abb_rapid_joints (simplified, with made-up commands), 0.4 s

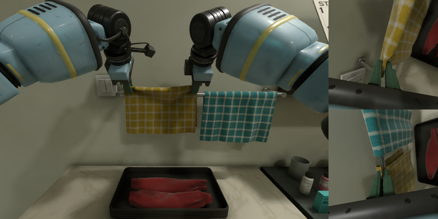R joints 153 5 -82 39 77 -85 -55, 735 -105 1191, 65 -1 -76, -76 1 -65, 4. L joints 154 8 -86 43 -98 84 -56, 732 122 1194, 65 0 -76, -76 0 -65, 10. Torso joints 300. Base. Head 0 15. Camera 240 0 1250, 97 0 -26, 0 -100 0
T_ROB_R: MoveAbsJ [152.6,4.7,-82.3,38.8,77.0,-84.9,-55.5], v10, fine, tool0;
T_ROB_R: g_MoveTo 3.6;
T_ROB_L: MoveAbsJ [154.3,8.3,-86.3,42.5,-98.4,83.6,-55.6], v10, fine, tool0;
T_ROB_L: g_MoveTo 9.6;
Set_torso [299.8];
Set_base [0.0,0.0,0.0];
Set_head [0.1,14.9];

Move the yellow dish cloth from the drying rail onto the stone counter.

T_ROB_R: MoveAbsJ [153.2,5.3,-82.0,40.1,77.1,-85.8,-54.8], v20, fine, tool0;
T_ROB_R: g_MoveTo 6.0;
T_ROB_L: MoveAbsJ [154.9,8.9,-86.2,43.9,-98.3,84.4,-54.9], v20, fine, tool0;
T_ROB_L: g_MoveTo 5.8;
Set_base [-0.1,0.1,0.0];
